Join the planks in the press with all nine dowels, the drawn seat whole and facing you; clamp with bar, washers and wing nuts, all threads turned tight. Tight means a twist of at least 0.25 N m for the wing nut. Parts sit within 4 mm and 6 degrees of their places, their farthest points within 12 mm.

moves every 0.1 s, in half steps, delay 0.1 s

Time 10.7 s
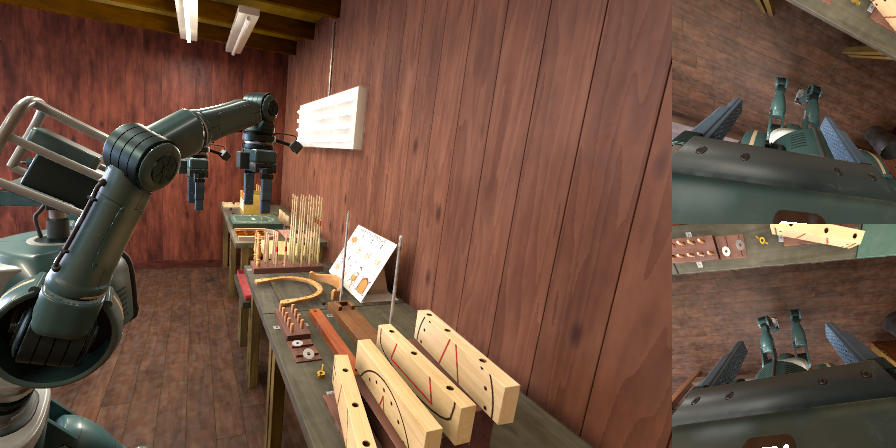C511 R461531455501600500550500413110e430505393 L408541500501600500550500413110e344513528

hold
R500496500 L500496500
R500488500e500488500 L500488500e500488500
R500476500e500474500 L500476500e500474500
R500464500e500462500 L500464500e500462500
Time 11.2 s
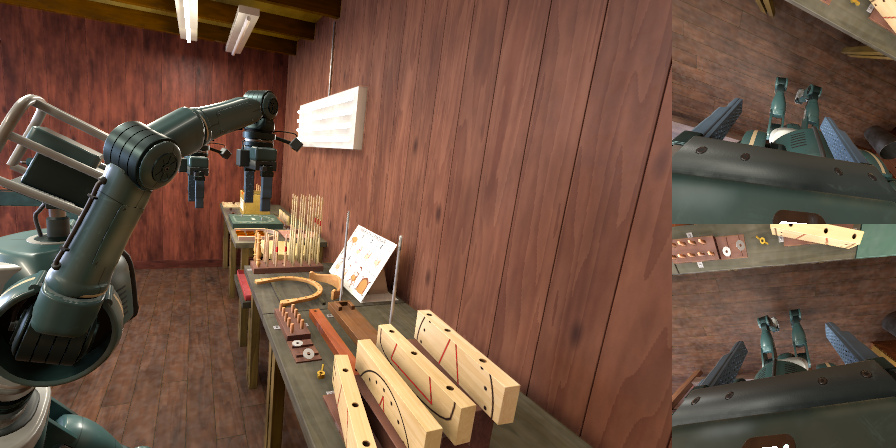C511 R461529455500600500550500413110e430505393 L408539500501600500550500413110e344512528

R500454500e500458502 L500454500e502458500
R500448500e500458504 L500448500e502454498
R500450500e500458504 L500448500e502456498
R500456500e500460502 L500456500e500458498
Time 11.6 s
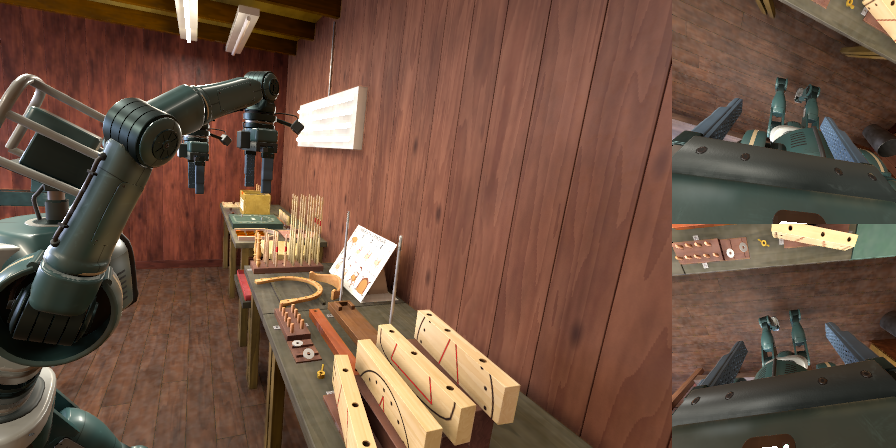C511 R461519455501600500550500413110e430496394 L408529500501600500550500413110e344504528

R500460500e500458500 L500460500e500458500
R500462500e500458500 L500462500e500460502
R500458500e500458500 L500460500e500460502
R500456500e500458500 L500458500e500458500
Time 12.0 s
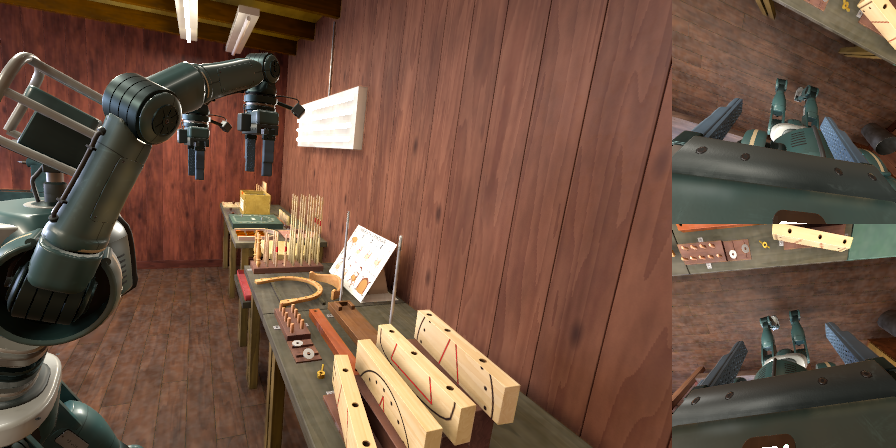C511 R461510455500600500550500413110e430487394 L408520500501600500550500413110e344495527

R500458500e500458500 L500456500e500458500
R500460500e500458500 L500458500e500458500
R500462500e500460500 L500462500e500460500
R500462500e500460498 L500462500e498460500
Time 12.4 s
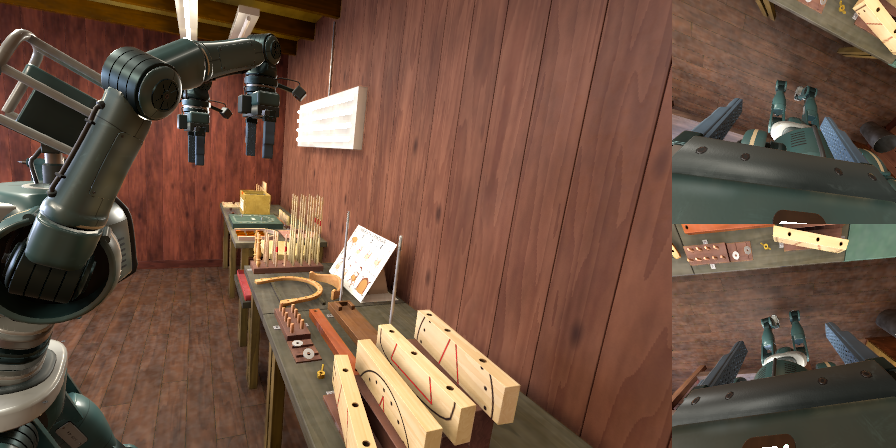C511 R461501455500600500550500413110e430478394 L408511500501600500550500413110e344486527

R500460500e500460500 L500460500e500458500
R500458500e500458500 L500460500e500458500
R500460500e500458500 L500460500e500458500
R500468500e502458496 L500466500e498460502
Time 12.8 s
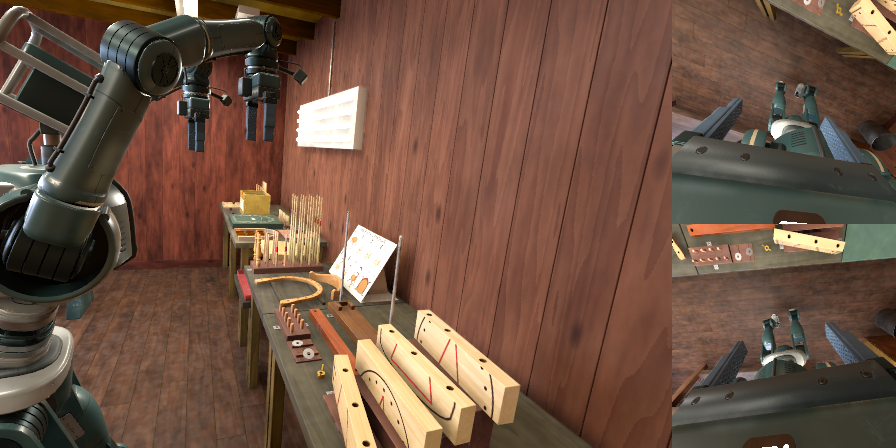C511 R461493455501600500550500413110e430470394 L408502500501600500550500413110e344477527

R500478500e501464494 L500476500e496466504
R500488500e500480496
hold
hold
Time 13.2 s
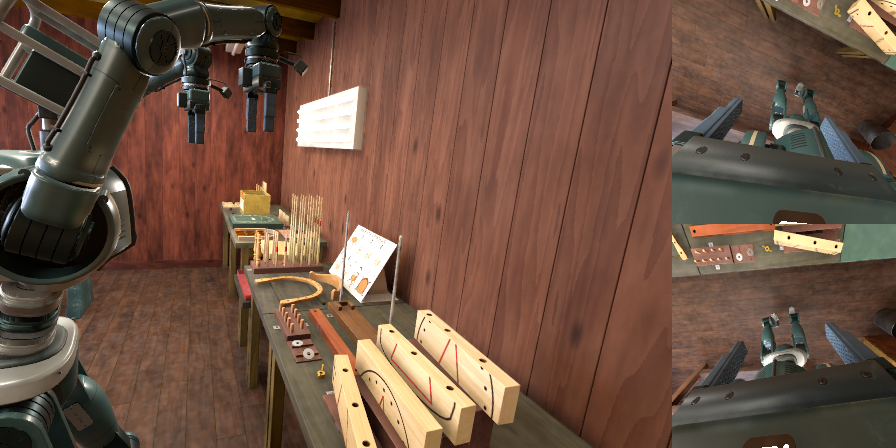C511 R461489455501600500549500413110e430463393 L408498500501600500550500413110e344470528

hold
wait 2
B504502499
B512505497
B521510495
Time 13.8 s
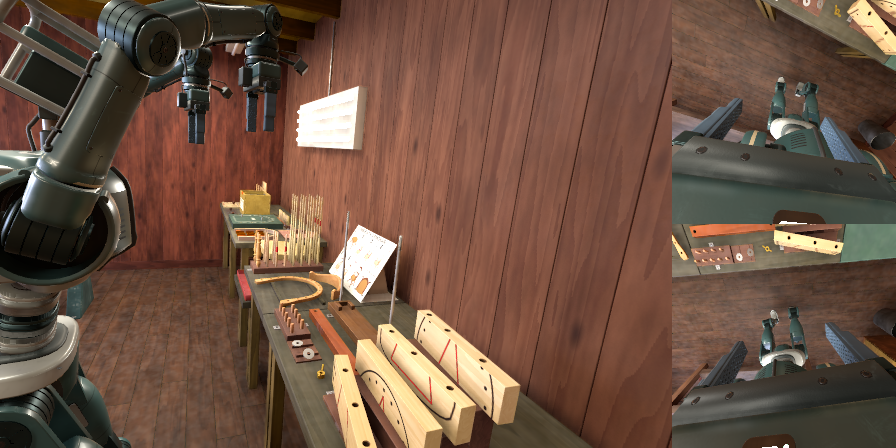C511 R461489455501600500549500413110e430463393 L408498500501600500550500413110e344471528

B530514492
B539518490
B546521488
B552524487
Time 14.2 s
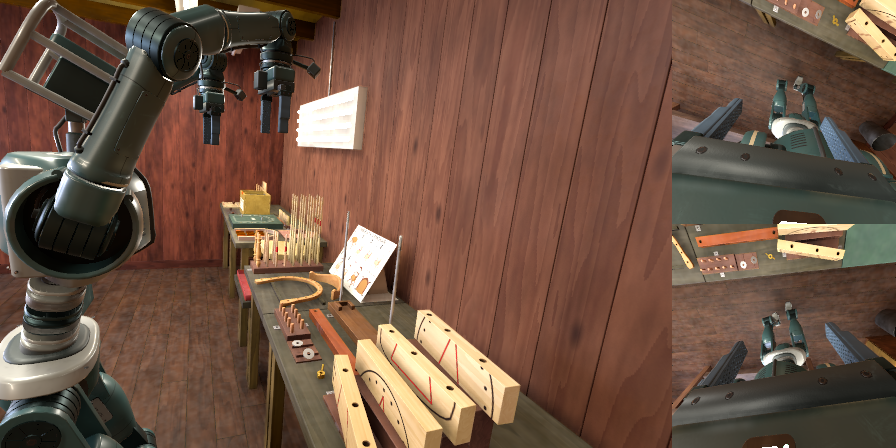C511 R469488464501600500548500412110e437463402 L417498510501600500548500412110e354471539

B557526485
B561527484
B563528484
B564529484
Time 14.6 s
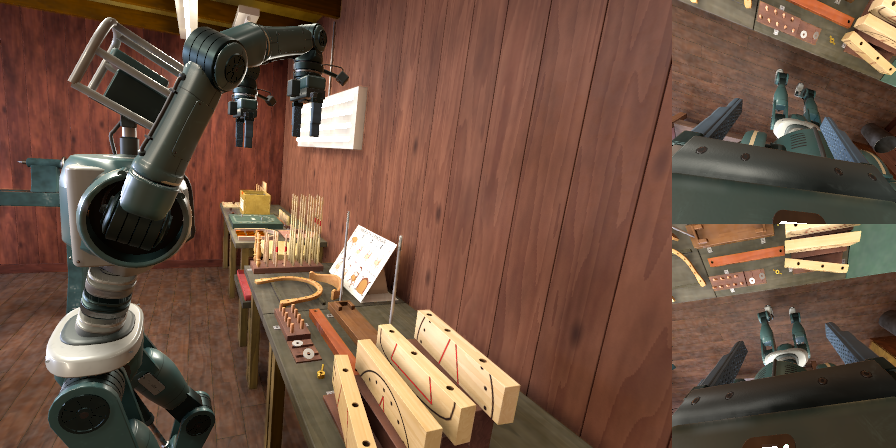C511 R486489480501600500544500410110e451463420 L436498528501600500544500410110e374471560

B564529484
B563529484
B559527485
B554524486
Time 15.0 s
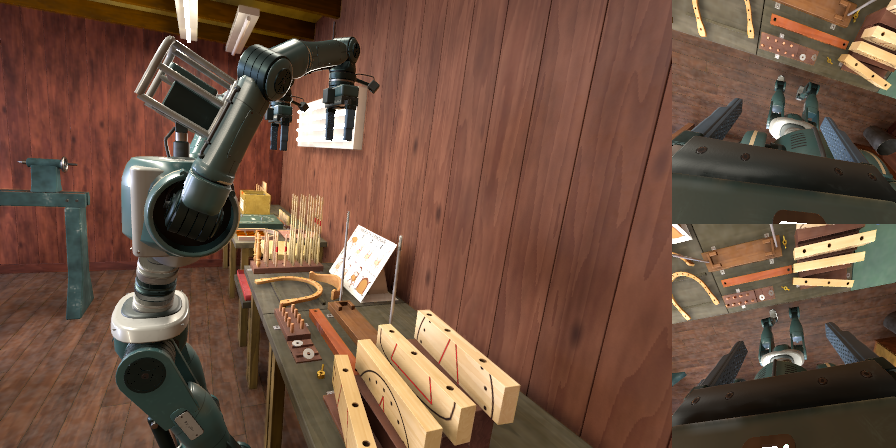C511 R506489498501600500540500408110e468463440 L459498549501600500540500408110e398471583

B549522487
B542519489
B535516491
B526512493
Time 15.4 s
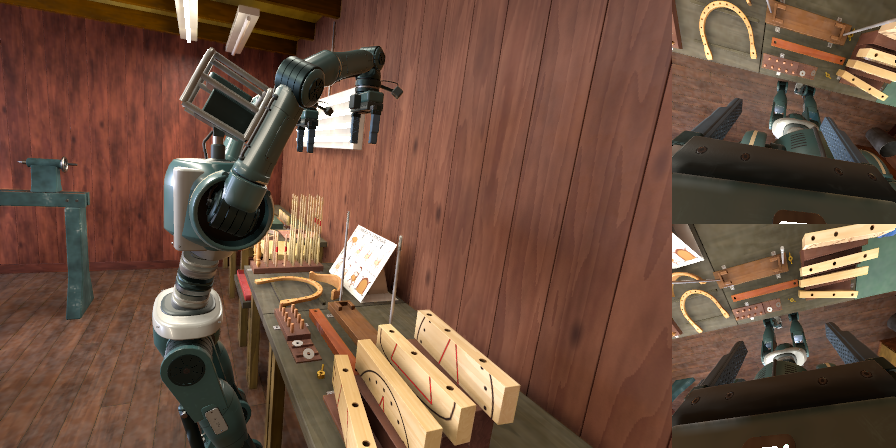C511 R523489511500600500536500407110e483463454 L477498564500600500537500407110e417471601

B517508496
B508504498
hold
hold
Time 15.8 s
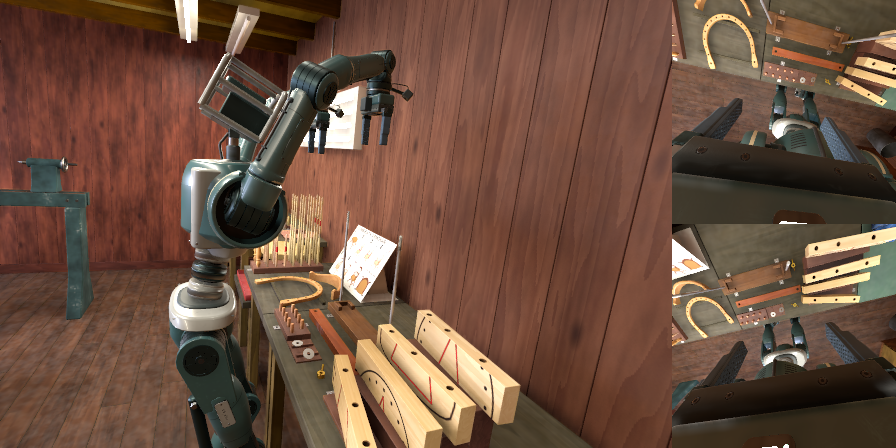C511 R529489516500600500535500406110e488463460 L484498569500600500535499406110e425471607

hold
hold
hold
R503520492500508500460e508502481 L496522500500500500460e503512516
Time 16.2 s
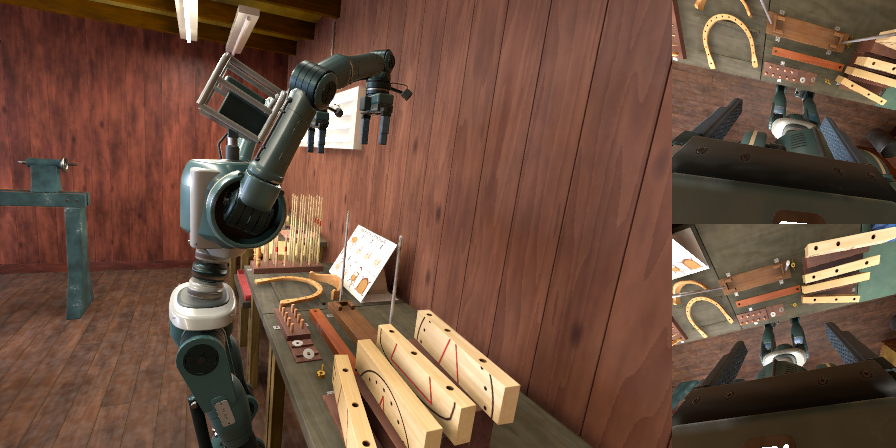C511 R529489516501600500535500406110e488463460 L484498569501600500535500406110e425471607

R509542483500516500460e517506462 L492546501500500500460e503526534
R514566473500526500460e531516443 L490574503500500498460e495532541
R517582466500534500460e542526430 L488594505500500498460e496540547
R519592462500538500462e548534428 L486604505500500498460e500548550
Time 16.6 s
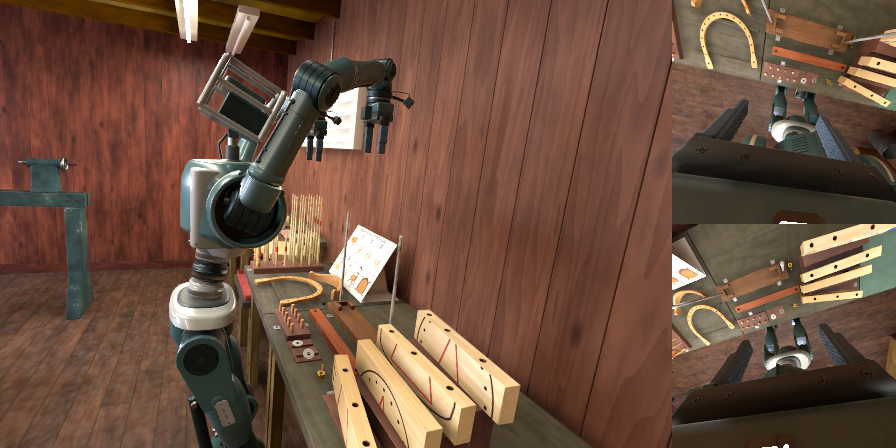C511 R530497513500600500524500403089e491464453 L483507569501600500535499406090e425475612

R521594462502538500500e550542431 L484606505500500498460e498544542
R521596462500538500500e553552435 L484608505502500498460e495538535
R521596460500538500500e549556442 L484608503502500498460e496534528
R521596460500540500500e538550447 L484608503500500498468e498534526
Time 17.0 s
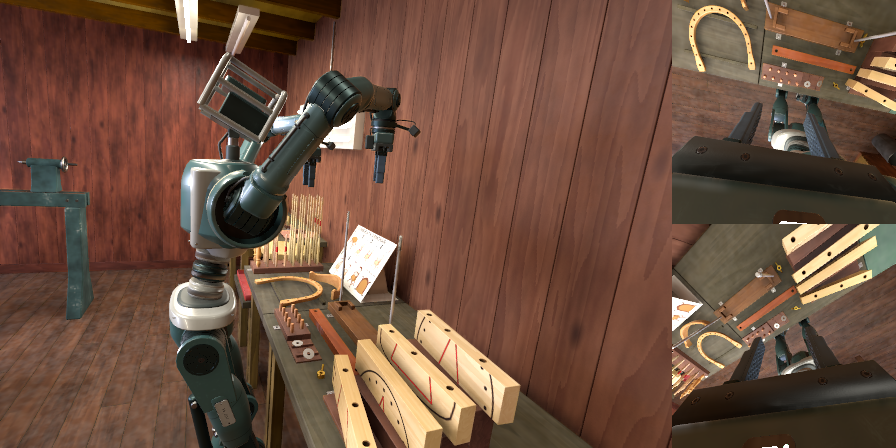C511 R535517505500600500496500400053e502473438 L480530571503600501535500406054e424484622

R521592462502540500500e532548453 L484606505e502532524
R521592464500540500500e524544458 L482606506e506532522
R521592464500538500500e523546462 L486606505500500498500e514532519
R521592464500538500500e523550464 L503604508e527530514
